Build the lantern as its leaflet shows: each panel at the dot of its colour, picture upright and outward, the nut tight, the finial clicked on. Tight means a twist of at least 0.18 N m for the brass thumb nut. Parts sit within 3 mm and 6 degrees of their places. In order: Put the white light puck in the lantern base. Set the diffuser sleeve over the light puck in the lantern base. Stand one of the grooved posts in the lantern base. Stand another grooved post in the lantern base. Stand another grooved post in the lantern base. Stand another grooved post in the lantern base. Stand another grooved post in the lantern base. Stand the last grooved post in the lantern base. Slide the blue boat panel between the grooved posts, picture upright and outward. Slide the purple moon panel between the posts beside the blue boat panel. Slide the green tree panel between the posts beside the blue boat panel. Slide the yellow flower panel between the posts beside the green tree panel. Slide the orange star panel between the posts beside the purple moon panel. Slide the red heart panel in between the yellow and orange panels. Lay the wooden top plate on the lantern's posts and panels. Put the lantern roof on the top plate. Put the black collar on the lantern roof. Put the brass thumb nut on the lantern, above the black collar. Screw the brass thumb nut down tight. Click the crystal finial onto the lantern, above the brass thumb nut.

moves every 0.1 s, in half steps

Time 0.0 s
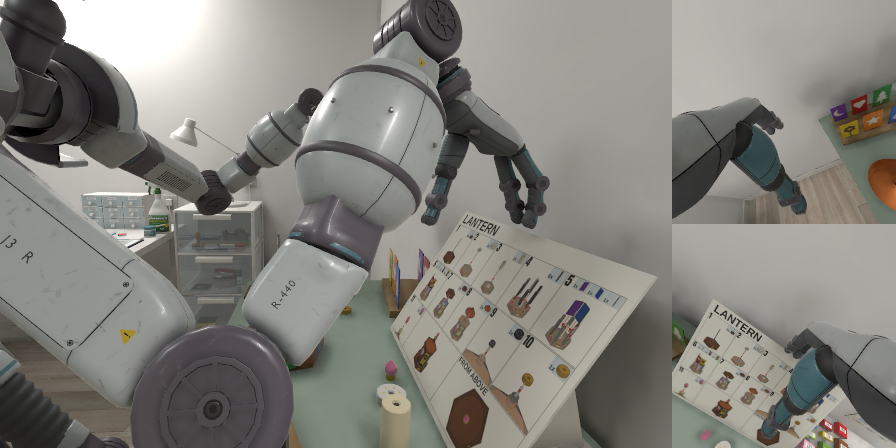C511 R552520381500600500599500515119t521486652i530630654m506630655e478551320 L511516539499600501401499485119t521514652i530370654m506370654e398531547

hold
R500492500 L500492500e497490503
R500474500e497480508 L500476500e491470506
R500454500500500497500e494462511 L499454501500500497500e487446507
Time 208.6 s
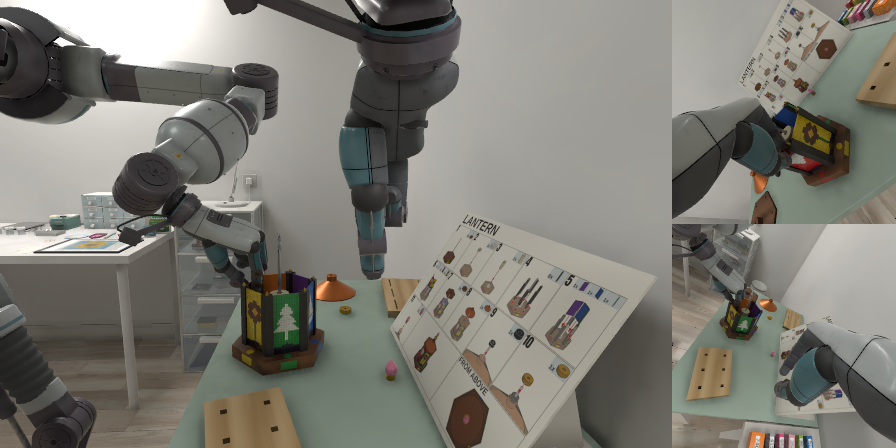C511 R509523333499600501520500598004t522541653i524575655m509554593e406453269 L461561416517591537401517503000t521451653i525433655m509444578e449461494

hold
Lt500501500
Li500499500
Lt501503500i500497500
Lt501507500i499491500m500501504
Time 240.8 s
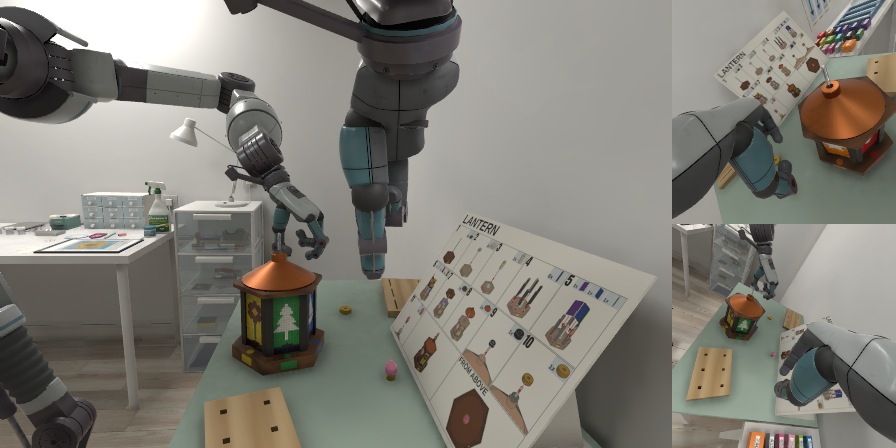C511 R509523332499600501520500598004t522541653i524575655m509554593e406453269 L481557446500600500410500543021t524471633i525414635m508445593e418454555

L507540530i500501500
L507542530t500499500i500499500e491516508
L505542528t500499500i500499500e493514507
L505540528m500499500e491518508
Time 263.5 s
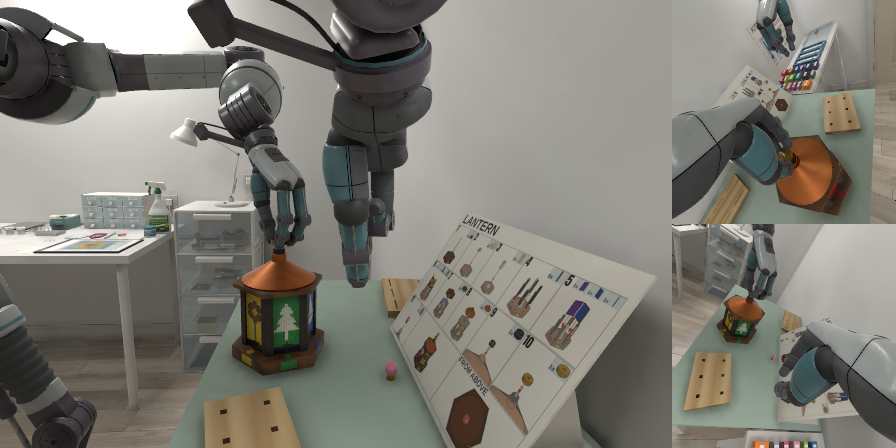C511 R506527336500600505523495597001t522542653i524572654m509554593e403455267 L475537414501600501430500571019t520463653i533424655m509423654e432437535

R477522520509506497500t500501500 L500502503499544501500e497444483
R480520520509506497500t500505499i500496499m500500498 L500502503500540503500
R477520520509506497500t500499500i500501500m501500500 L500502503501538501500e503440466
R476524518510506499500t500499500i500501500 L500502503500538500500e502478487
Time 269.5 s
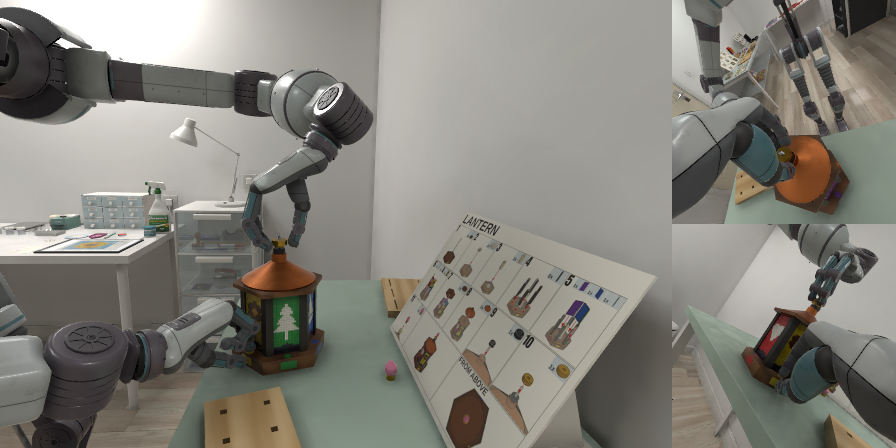C511 R461586396542575551549434557000t521544653i524572655m509554593e348533277 L475539414500600502589499545030t521468654i533417654m509417654e444459512

Re494510508 L499498501496394499500
R500508500 L499500501496396499500
R500506500499500501500 L500498503494404500500e457466584
L499502501494412500500
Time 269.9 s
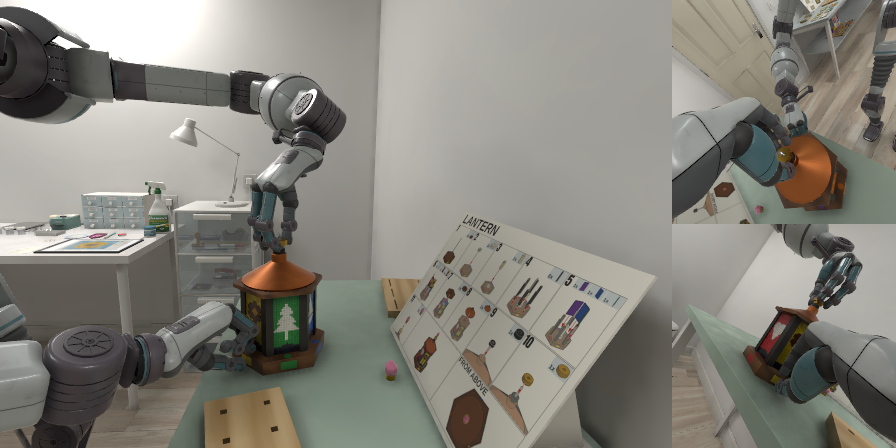C511 R460586396542575552549433557000t521544653i524574655m509554593e348534278 L475539414500600502536498593030t521468654i533417654m509417654e436454530

L500498500496424499500e473440544
L499498499496438499500
Ri500497499 L499498499496446499500e489426506
L500500500499450499500
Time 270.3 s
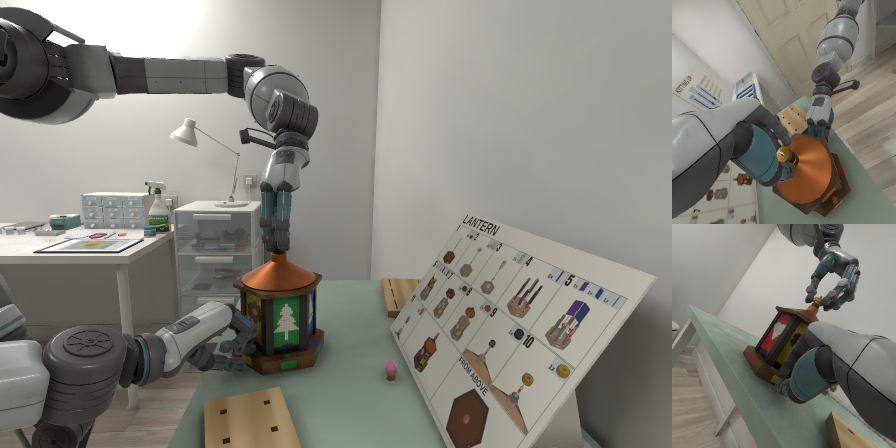C511 R460586396542575552549434557000t521544653i524574655m509554593e348534278 L475538414500600501488499599030t521468654i533417654m509417654e433441535

L500500500499454499500
Ri501496499 L499500501499458499500e496434479
L497500500500460500500
L499500501500462500500
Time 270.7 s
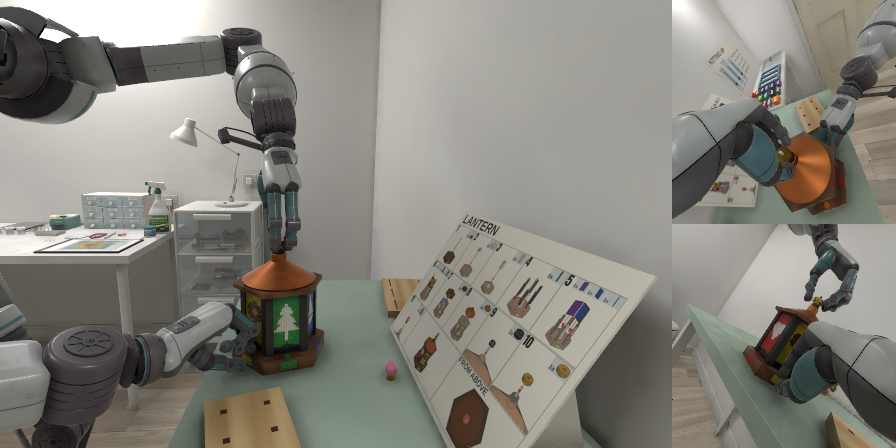C511 R460586396542575552549433557000t521544653i524574655m509554593e348534278 L474539414500600500461500592030t521468654i533417654m509417654e432427531

Ri500495499 L500500500499462499500
L501502501500454500500
L500500500500440500500
Ri501495499 L501498499500430497500e510556502
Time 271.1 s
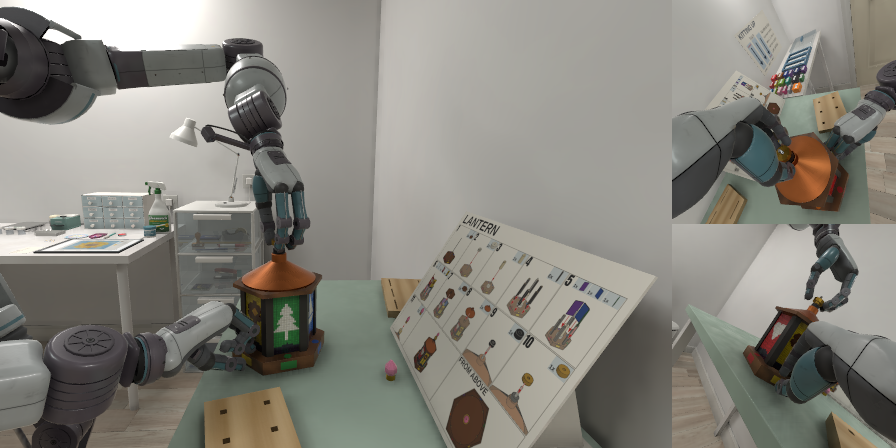C511 R460586396542575551549434557000t521544653i524573655m509554593e348534278 L474539414499600500430499571030t521468654i533417654m509417654e432435535

Ri501495499 L501498499500418497500
L501498496501406499500e533538451
Ri501495499 L500502497501398499500e543532427
L501500496501396499500e547524408
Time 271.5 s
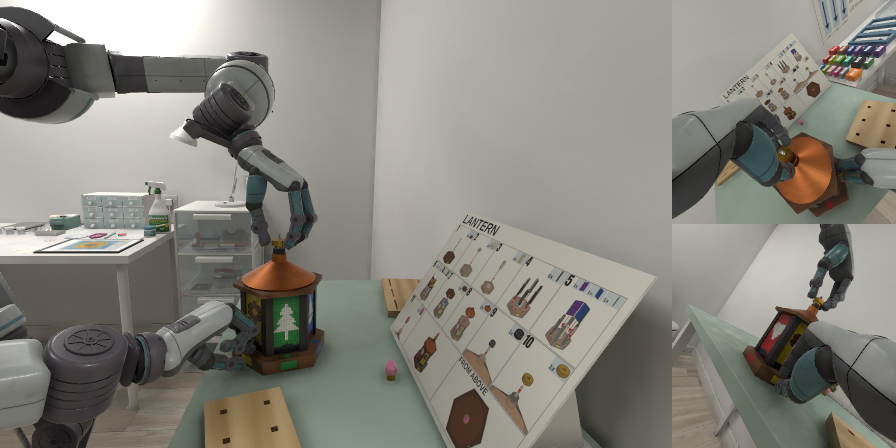C511 R460586396542575551549434557000t521544653i524573655m509554593e348534278 L475538414499600499403500523030t521468654i533417654m509417654e437444527

L500504497503394500500
L499502499504394501500e543532396
Ri501494498 L499500499504422501500t500497500i500502500m500502500
L499500499506462500500t500494500i500505500m500505500
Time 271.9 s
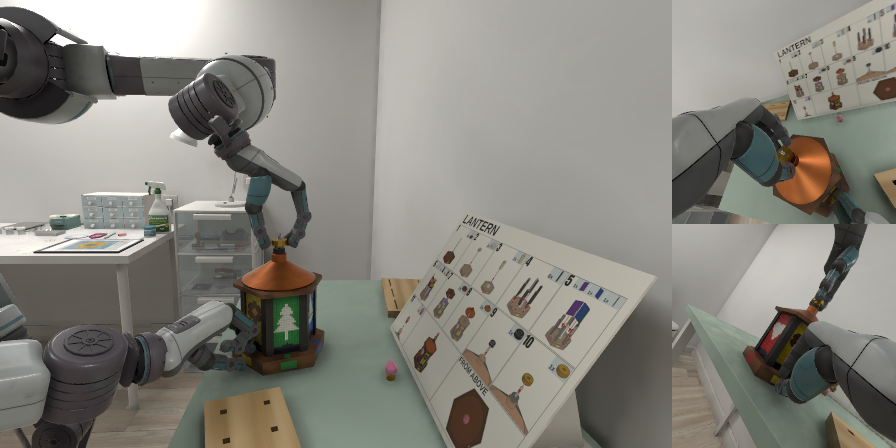C511 R461586396542575552549433557000t521544653i524573655m509554593e348534278 L475538414500600498415499447029t521467654i533418654m509417654e445450510

Lt500494500
Lt500494500i500505500m500505500
Lt500500499i500499500m500505500
Lt500497499i500502500m500501500
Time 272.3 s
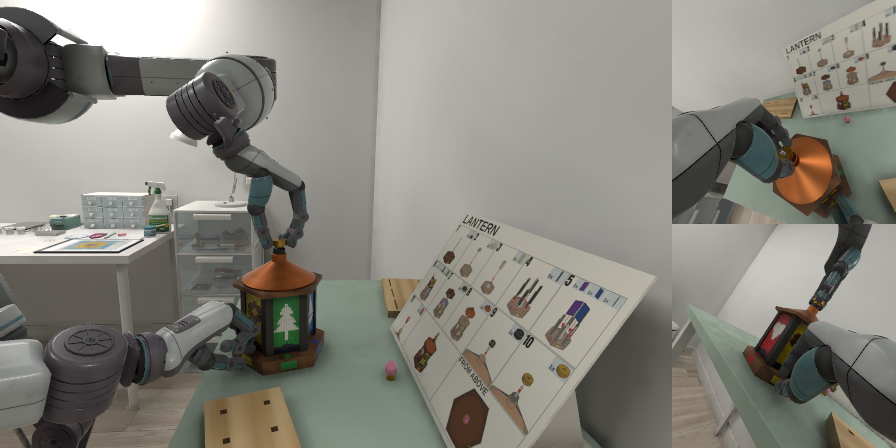C511 R461586396542575551549434557000t521544653i524573655m509554593e348534278 L475538414500600500418500443022t521464654i534421655m509422655e445451507

Lt500490497i499505498m500502498
Ri500494498 Lt501485496i499507498m500504497
L500500500500510500500t501486497m500505498
L500500500500546500500e487480541
